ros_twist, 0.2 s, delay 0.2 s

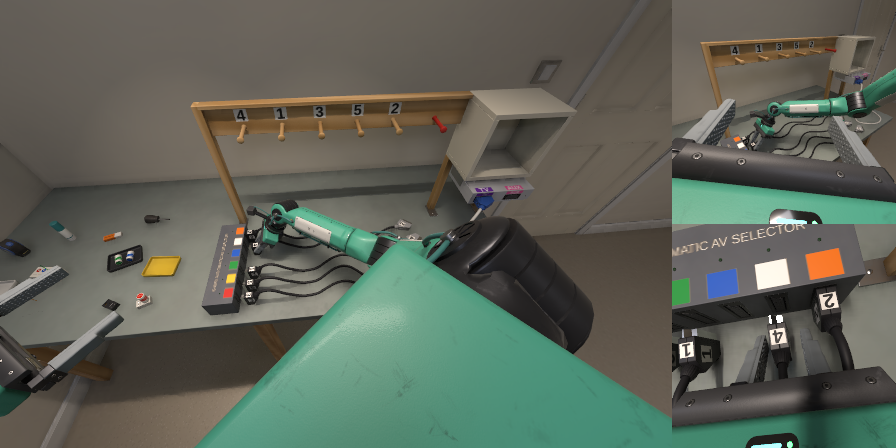R 700 -270 45, 40 44 -80, 75 -66 1, 38. L 471 71 470, 24 -97 -7, -96 -23 -16, 110. Camera 109 -58 803, 45 -48 -75, -73 -68 0

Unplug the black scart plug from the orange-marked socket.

right_twist: {linear: {x: 0.109, y: -0.043, z: 0.080}, angular: {x: 0.00, y: 0.00, z: 0.00}}
right_gripper: {position: 0.038}
left_twist: {linear: {x: 0.000, y: 0.000, z: 0.000}, angular: {x: 0.00, y: 0.00, z: 0.00}}
left_gripper: {position: 0.110}
